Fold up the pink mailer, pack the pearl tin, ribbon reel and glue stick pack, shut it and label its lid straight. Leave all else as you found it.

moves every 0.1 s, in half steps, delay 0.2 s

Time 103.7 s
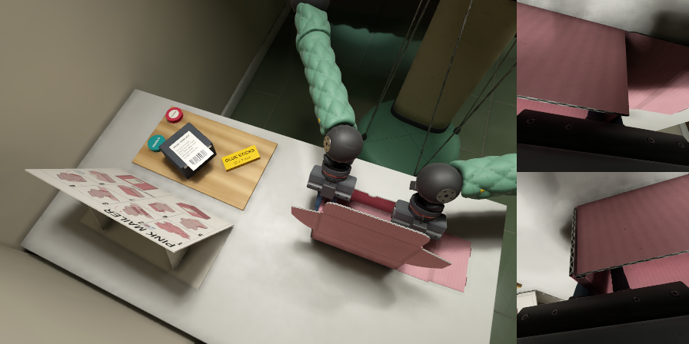C562 R524711324480586452591498459021e526659476 L572716301481589458591500459002e705645335

hold
R501528503504500500491
R503524504504500502492
R503522504502500501492
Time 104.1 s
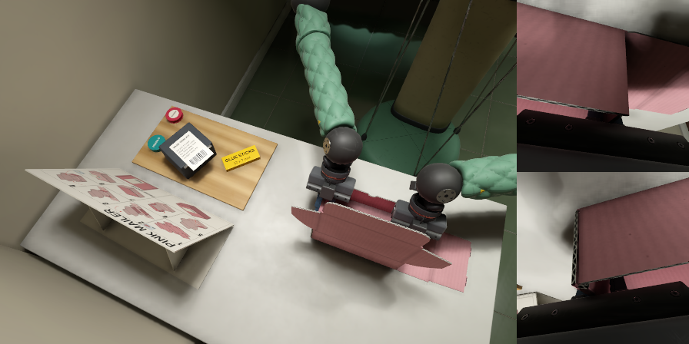C562 R523713324480586454591499459017e526659475 L572716301481589458591500459002e706645335

hold
R503522504502500501492
R504522502502500501493
R505522503502500501494
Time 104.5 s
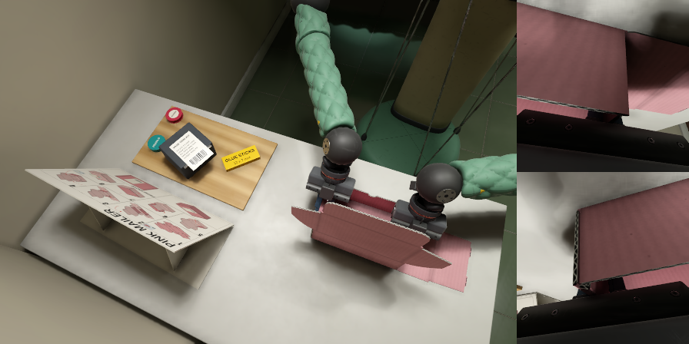C562 R523713324480586454591499459013e526659475 L572716301481589458591500459002e706645335

R506522501502500501494
R506522501502500501494
R506522501502500501495
R507522499502500501495
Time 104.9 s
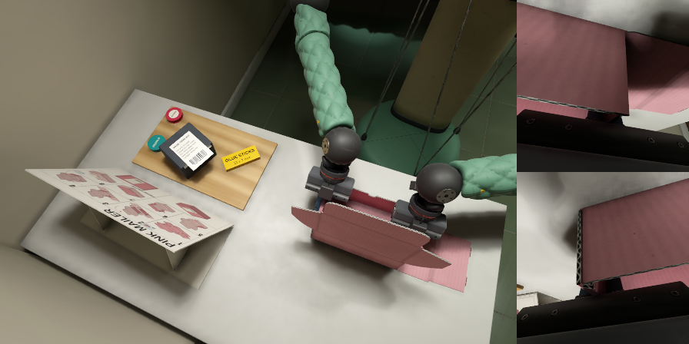C562 R522713325480586454591500459010e526659476 L572716301481589458591500459002e706645335

R509522500500500500495
Re505500491
hold
hold
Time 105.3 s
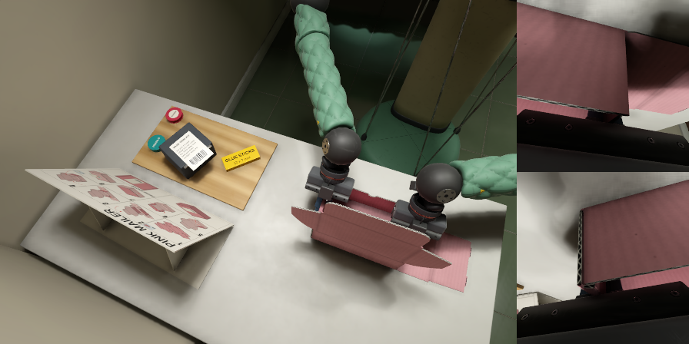C562 R522714325479587454591500459009e525658475 L572716301481589458591500459002e706645335

hold
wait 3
R507522499500500500507
R504528500
R501536498
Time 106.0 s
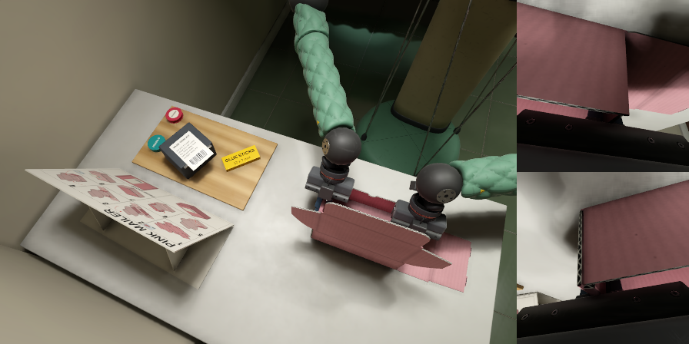C562 R522714325479587455591500459010e525658475 L572716301481589458591500459002e706645335

R501544498
R499550497
R499550497495502502500
hold
